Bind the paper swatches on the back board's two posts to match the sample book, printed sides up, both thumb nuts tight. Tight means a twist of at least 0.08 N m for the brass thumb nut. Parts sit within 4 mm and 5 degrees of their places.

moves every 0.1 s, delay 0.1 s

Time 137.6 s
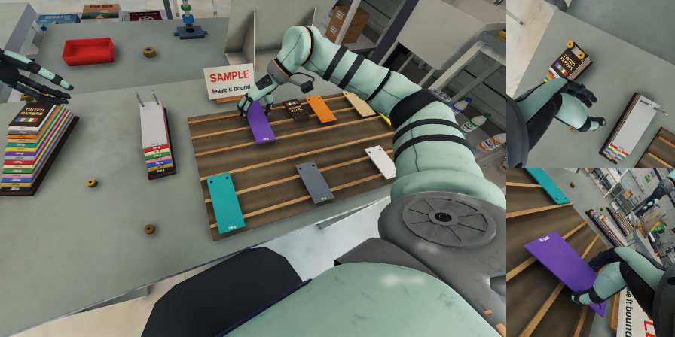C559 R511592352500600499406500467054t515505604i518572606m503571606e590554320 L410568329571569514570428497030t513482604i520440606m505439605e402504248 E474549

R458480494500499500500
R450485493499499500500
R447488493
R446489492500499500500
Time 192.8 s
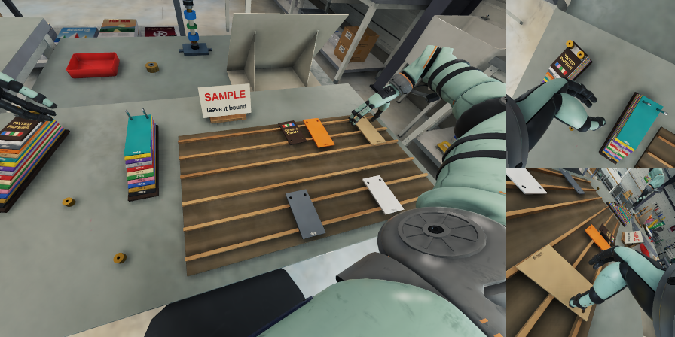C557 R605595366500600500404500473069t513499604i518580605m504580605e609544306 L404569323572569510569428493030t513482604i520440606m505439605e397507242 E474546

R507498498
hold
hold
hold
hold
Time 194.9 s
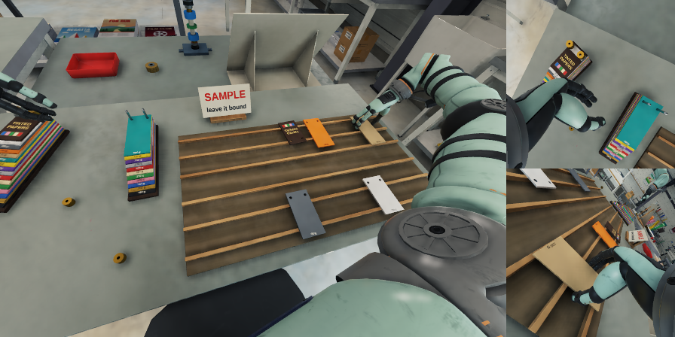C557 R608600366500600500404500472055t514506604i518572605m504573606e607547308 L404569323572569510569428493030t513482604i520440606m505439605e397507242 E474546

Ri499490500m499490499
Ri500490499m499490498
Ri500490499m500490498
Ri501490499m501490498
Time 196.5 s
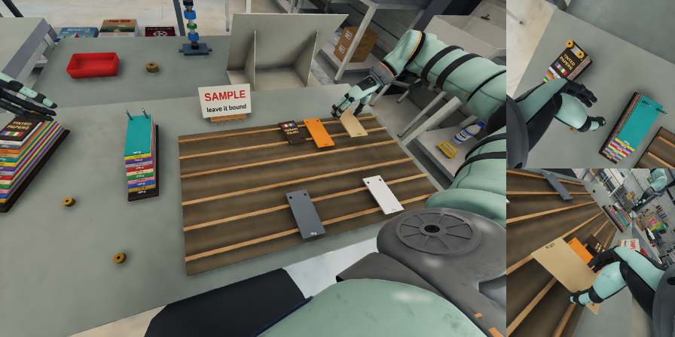C557 R580588362501600500404501471053t516503605i518569606m503568605e614537300 L404569323572569510569428493030t513482604i520440606m505439605e397507242 E474546

R447494490
R447494490
R447494490
R448495491500499501500
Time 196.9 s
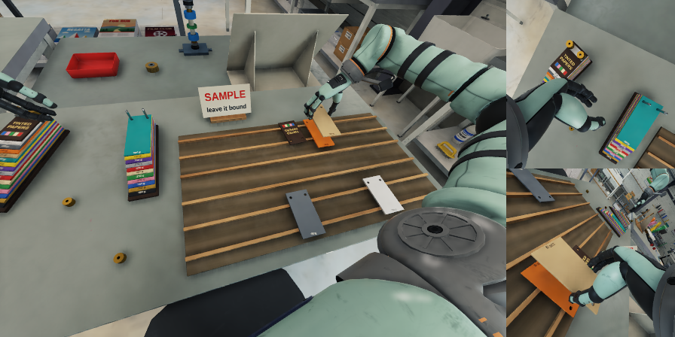C557 R557587358501600499404501471053t516503605i518569606m503568605e612538303 L404569323572569510569428493030t513482604i520440606m505439605e397507242 E474546

R447495491
R447494490
R448494490
R448494490
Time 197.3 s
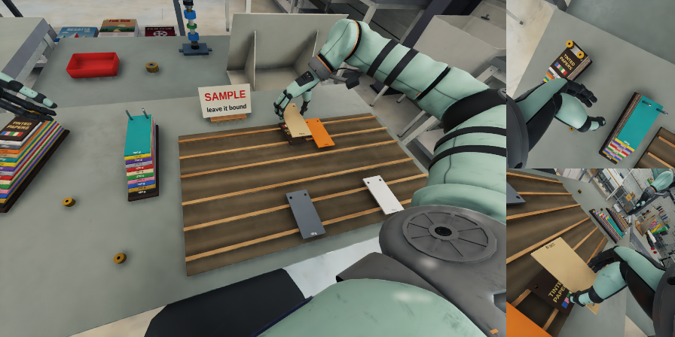C557 R534585354501600499405501470053t516503605i518569606m503568605e605543309 L404569323572569510570428493030t513482604i520440606m505439605e397507242 E474546

R447495491
R447495491
R447494490500499501500
R448495490
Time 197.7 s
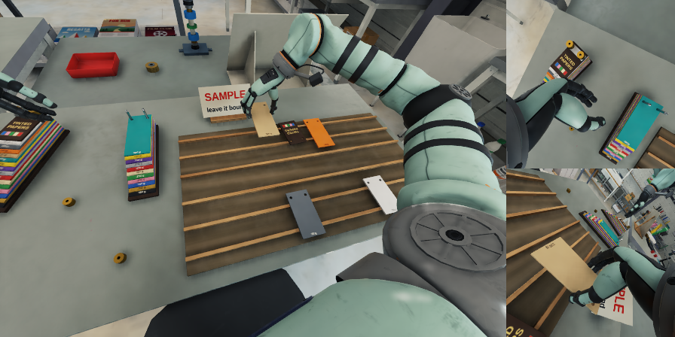C557 R511583350501600499405501470053t516503605i518569606m503568605e593547318 L404569323572569510570428493030t513482604i520440606m505439605e397507242 E474546

R448495491
R448495491
R448494490
R448494490
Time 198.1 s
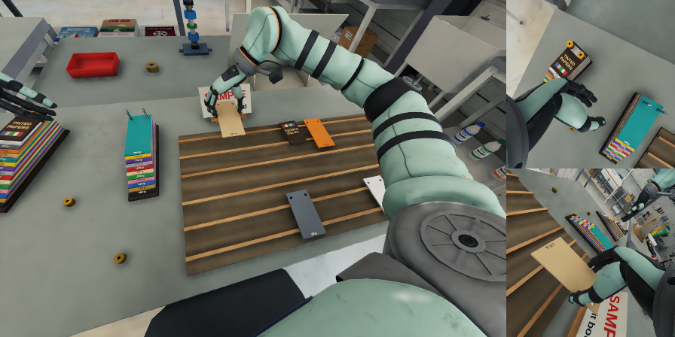C557 R488581347501600498405500469053t516503605i518569606m503568605e576550325 L404569323572569510569428493030t513482604i520440606m505439605e397507242 E474546

R448495490500499500500
R448495491
R448496491
R449496490
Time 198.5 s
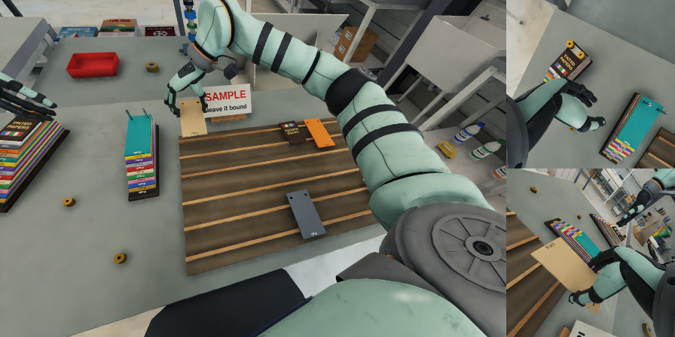C557 R462580342502600498405501468053t516503605i518569606m503568605e550548327 L404569323572569510569428493030t513482604i520440606m505439605e397507242 E474546

R449498490 L501498499
R450501491
R457503492
R465503493
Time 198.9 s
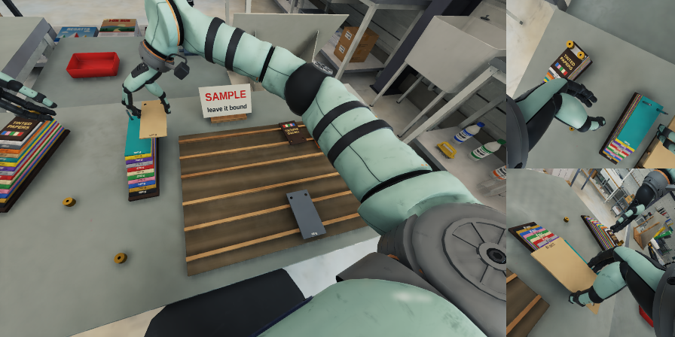C557 R441580339502600498405501468053t516503605i518569606m503568605e529546323 L404569323572569510569428493030t513482604i520440606m505439605e397507242 E474546

R475502495
R485501496
R493499497
R499499499
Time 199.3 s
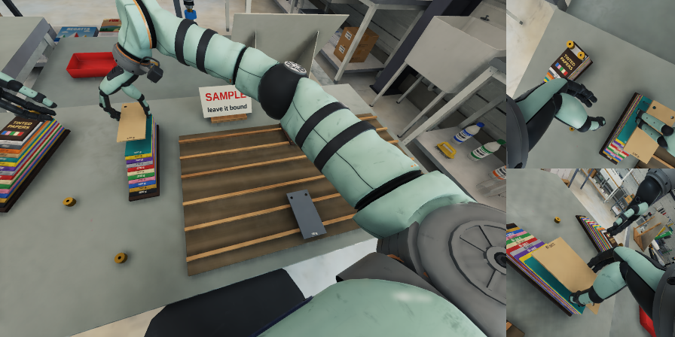C557 R433581337501600498405501468053t516503605i518569606m503568605e521546319 L404569323572569510569428493030t513482604i520440606m505439605e397507242 E474546

hold
hold
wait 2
R503498499
R504498499
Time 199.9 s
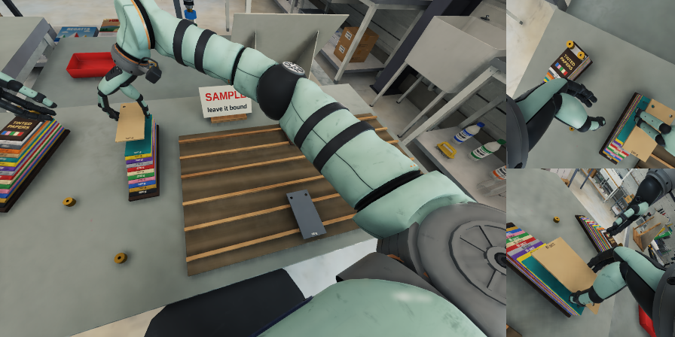C557 R433581337501600499405500468053t516503605i518569606m503568605e520546319 L404569323572569510569428493030t513482604i520440606m505439605e397507242 E474546

hold
hold
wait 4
R501501499
R500503499
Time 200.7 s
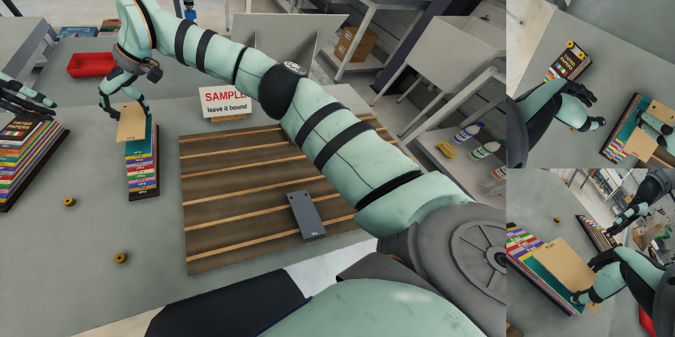C557 R433581338501600499405500468053t516503605i518569606m503568605e521546319 L404569323572569510569428493030t513482604i520440606m505439605e397507242 E474546

R501504499500500499500
R502504499
R502503499
R502502499
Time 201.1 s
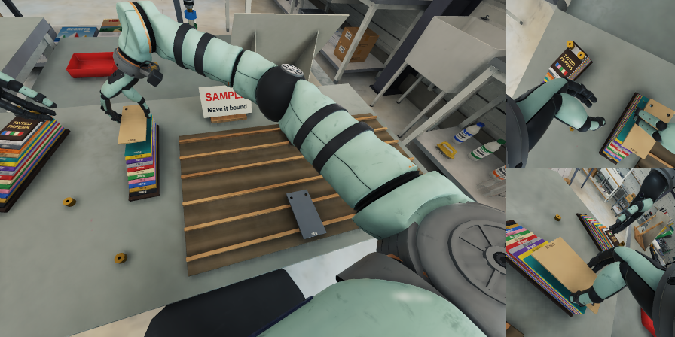C557 R433584338502600498405501468053t516503605i518569606m503568605e520547319 L404569323572569510569428493030t513482604i520440606m505439605e397507242 E474546

R502501499
R501501498
hold
hold
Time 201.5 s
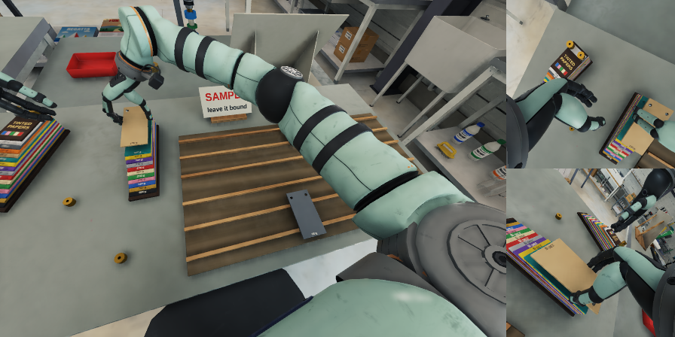C557 R433585338502600498405501468053t516503605i518568606m503568605e520547319 L404569323572569510569428493030t513482604i520440606m505439605e397507242 E474546

R502498499
hold
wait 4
R502500499
R501501499
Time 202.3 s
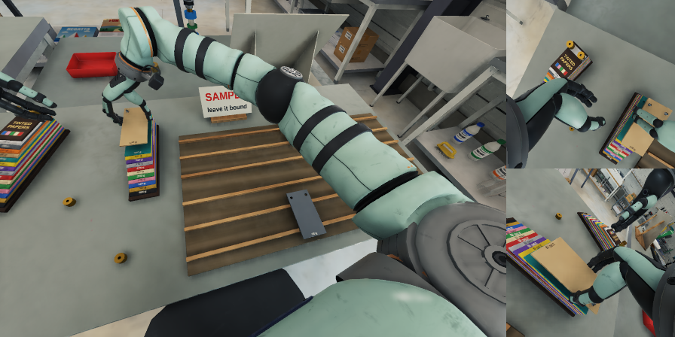C557 R433585338502600498405501468053t516503605i518568606m503568605e520548319 L404569323572569510569428493030t513482604i520440606m505439605e397507242 E474546

R501504499
R502506499
R502508499
R502508498
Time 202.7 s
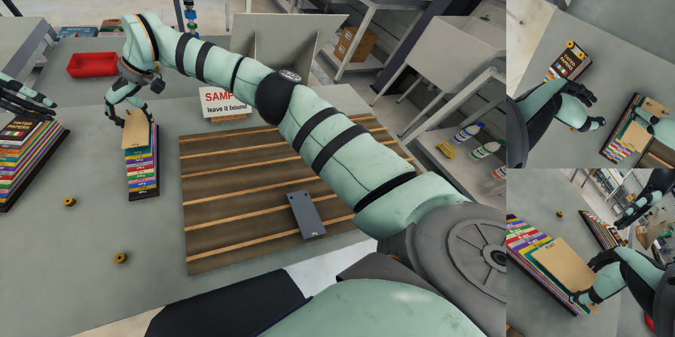C557 R433589338502600499405501468053t516503605i518568606m503568605e520549318 L404569323572569510569428493030t513482604i520440606m505439605e397507242 E474546

R502505498
R502501499
hold
hold
hold
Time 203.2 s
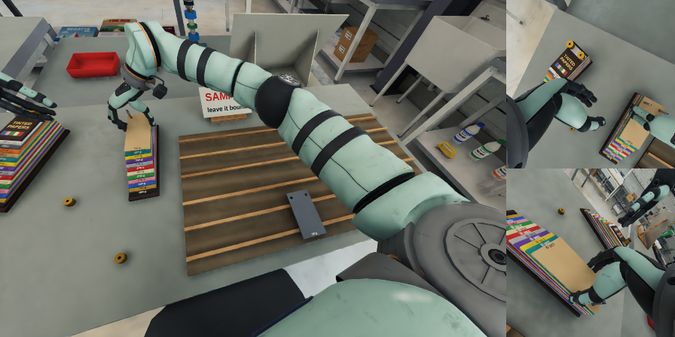C557 R433590338502600498405501468053t516503605i518568606m503568605e520551318 L404569323572569510569428493030t513482604i520440606m505439605e397507242 E474546

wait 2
Rt500508500i500499500m501500500
Rt500501500i500499500m500499500
Rt500499500i500501500m500501500
Rt500498500i500501500m500501500
Rt500498500i500502500m500502500
R502497499t500498500i500503500m500503500
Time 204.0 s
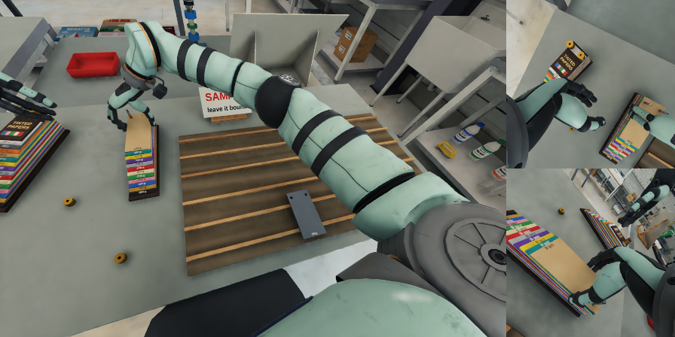C557 R433590338502600498405501468057t516501605i518570606m503570605e520550318 L404569323572569510569428493030t513482604i520440606m505439605e397507242 E474546

R503490499t499495500i500509500m500510500
R507484500t498497500
R521485504t498500500m500506500
R536489508500501501500t498503500i499502500
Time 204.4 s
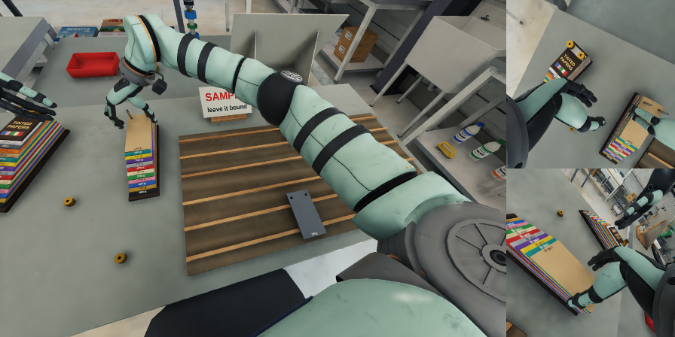C557 R434587338502600499405501468069t515496605i518578606m503578606e521549319 L404569323572569510569428493030t513482604i520440606m505439605e397507242 E474546

R547494511
R553497512500501500500t499501500
R555499510
R555501507
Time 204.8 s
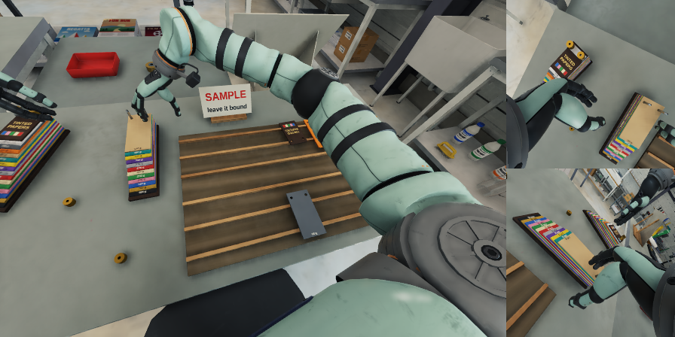C557 R455584343501600500405501470068t513499605i518580606m503580606e547550327 L404569323572569510569428493030t513482604i520440606m505439605e397507242 E474546

R555502506
R555503506499501500500
R555503506
R555503505
